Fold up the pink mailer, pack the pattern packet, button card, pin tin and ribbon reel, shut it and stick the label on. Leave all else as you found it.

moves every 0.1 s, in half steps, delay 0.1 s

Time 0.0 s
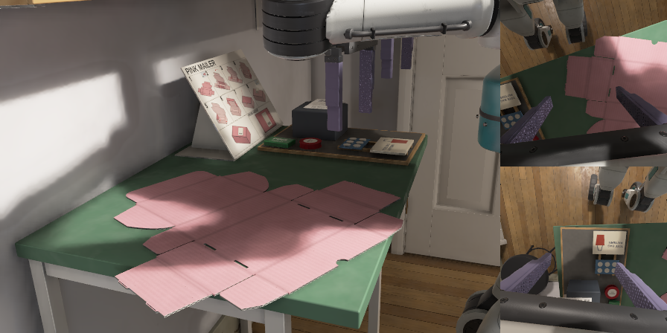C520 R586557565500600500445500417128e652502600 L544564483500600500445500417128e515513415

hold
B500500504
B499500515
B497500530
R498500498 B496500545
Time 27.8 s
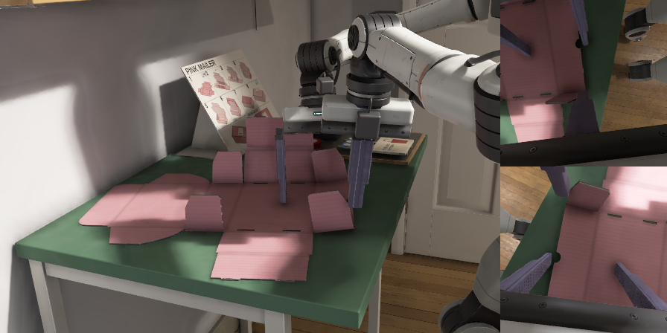C520 R529600474499594467401502510127e569534561 L538588444493599511599508489000e561532364

L454476506
L448482506
R508518502500498490462 L442490506
R506506498502502496500 L440502506500500502500
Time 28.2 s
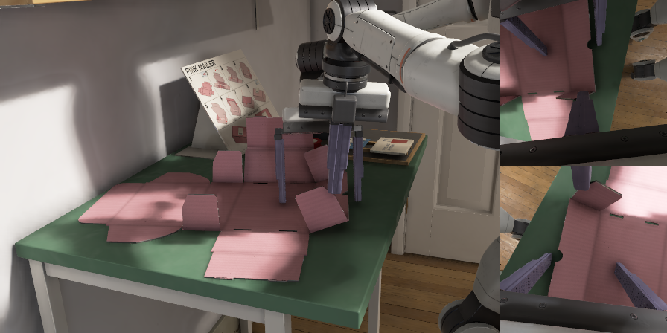C520 R528600474498594467400501510128e569534561 L529582445493599511599508489000e558529368

R504492496502504502460 L440512504
R496490496500502502460 L446522504
R484492502500502500460 L452530502
R484500502500500498460 L470532500
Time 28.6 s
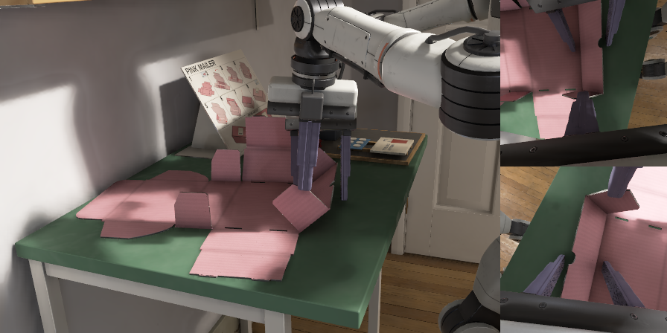C520 R528598474495594467401499512065e569534561 L518581447492599512599509489000e555528372

R488502502500500498460 L488532496
R482504504500500500462 L504532494
hold
hold
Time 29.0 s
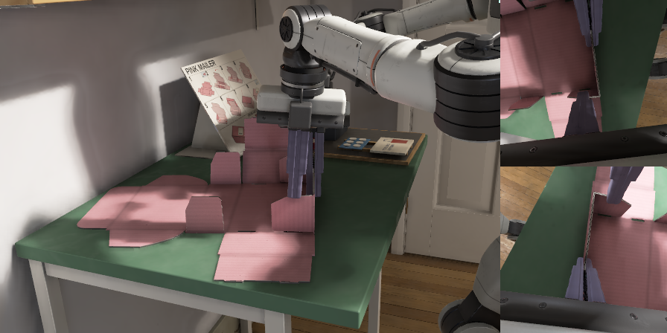C520 R525597474495594467401499512003e568533560 L515584447492599511599509489000e555528374

L496502500500500500500
L472478502500498510500
L440452506502498520500
R504516498 L416460509504498524500
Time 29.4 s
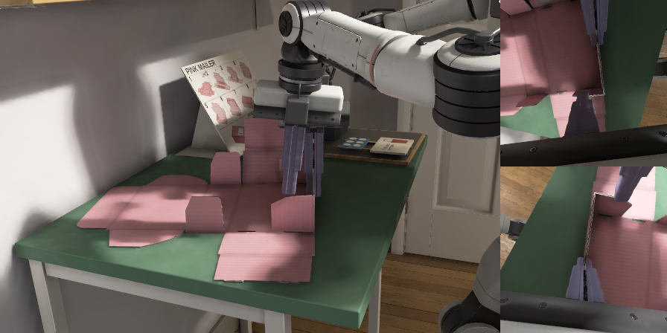C520 R525597474495594467401499512002e568533560 L511581447487598512598514490000e554528374

R504520498 L402486511504498524500
L396500511502498524500
L394502511502498524500
L394502511502498522500
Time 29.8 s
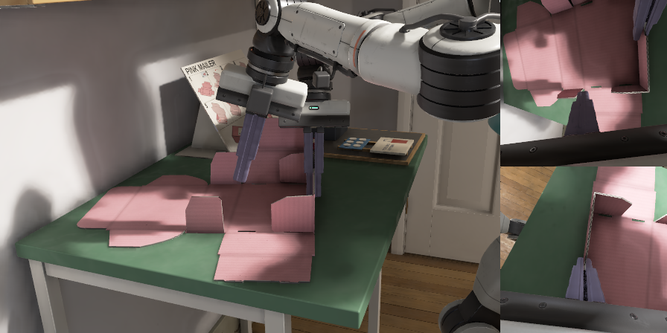C520 R525597474495594467401499512002e568533560 L490577450470595513595531491000e552525379

L394504511502498518500
L400510511
L410520509502500500500
L438544506500500494500
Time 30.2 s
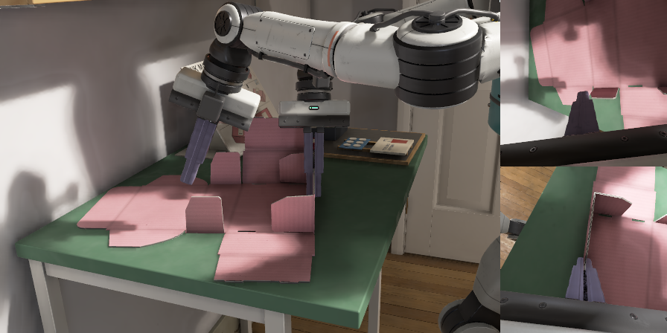C520 R525597474495594467401499512002e568533560 L468578453462591514592539493000e548524389

L472574502500500494500
L496576500500500496500
L506556498
L506530500
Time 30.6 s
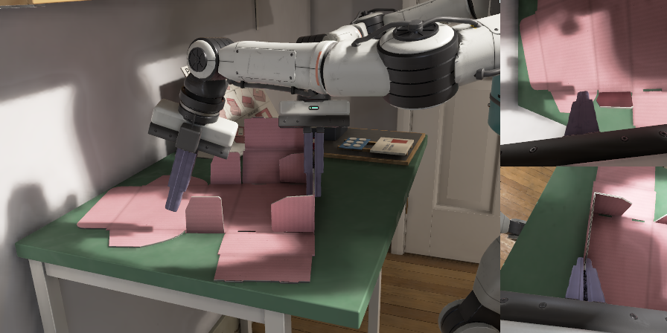C520 R525597474495594467401499512002e568533560 L463591453466593514593535492000e547526401

L504514498
hold
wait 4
L500504500
hold
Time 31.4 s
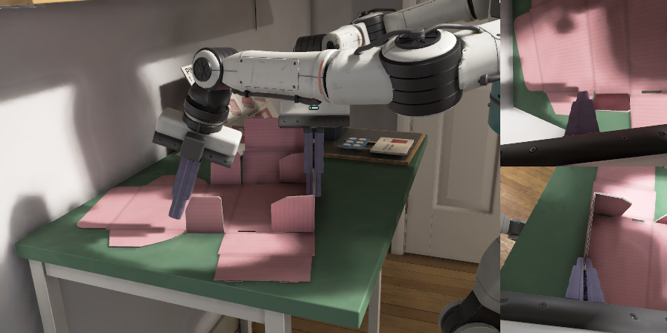C520 R525597474495594467401499512002e568533560 L464594453466593514593535493000e548528399

hold
L496502492
L496502486
L504498488
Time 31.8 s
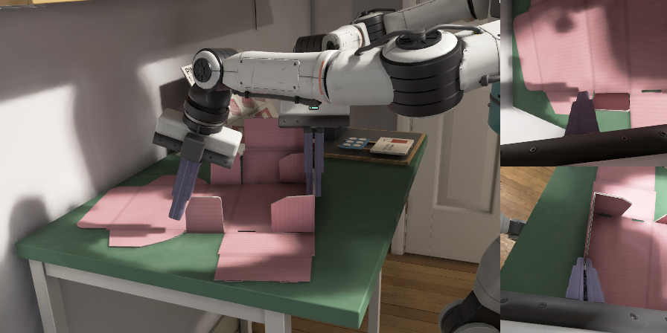C520 R525597474495594467401499512002e568533560 L464594452466593514593535493000e548529399

L514492494500498500500
L520480498
L522470498
L526466498
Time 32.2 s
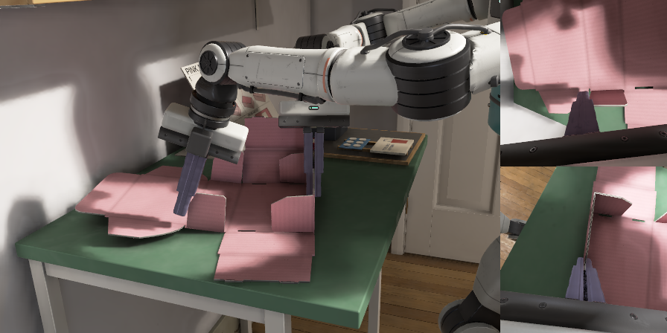C520 R525597474495594467401499512002e568533560 L467590451465593514593536493000e548528394

L532468496
L540472496
R502520500 L544476496
L548484496
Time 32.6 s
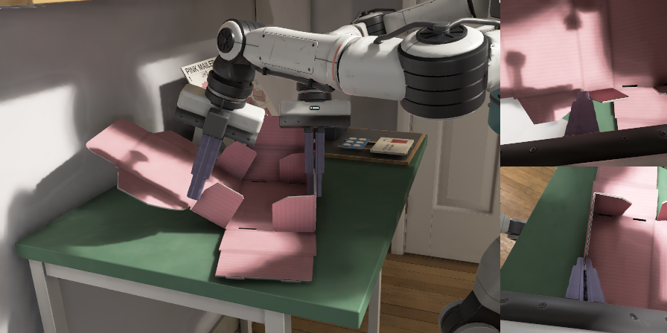C520 R526597474495594467401499511002e568533560 L474583450464592514593537494000e549526387

L552494494
L556504494
L556510494
L554520494498502494500
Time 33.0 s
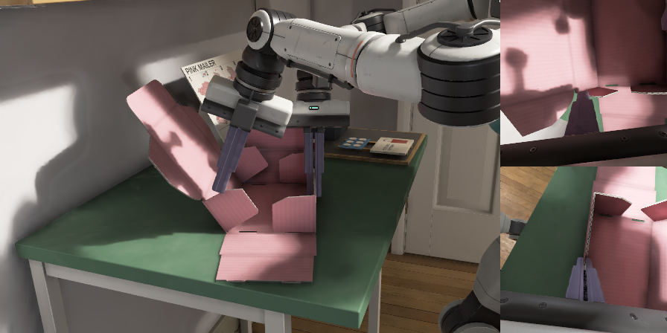C520 R526597474496594467401499511002e568533560 L485581449464592514593537494000e552526379

L550526494498502492539
L532522496
L510514498
hold
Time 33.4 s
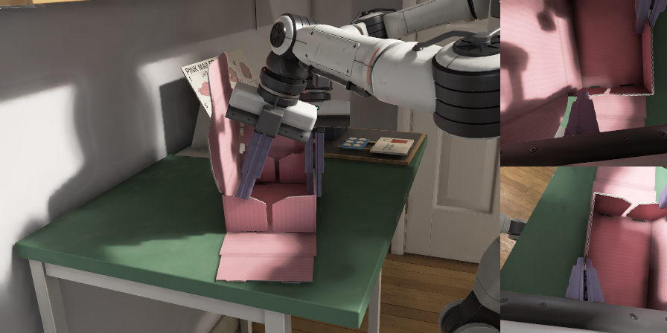C520 R526597474496594467401499511002e568533560 L494584448466593514593535493000e554528374

hold
hold
L500508500500500498500
L508512500502500490500
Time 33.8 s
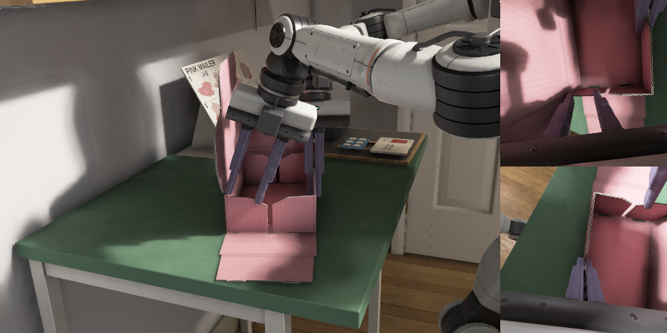C520 R526597474496594467401499511002e568533560 L494584448467593513594534493039e554528375

L516514498502502480500
L522512498500502474500
L526506498498504472500
L530504498496504472500
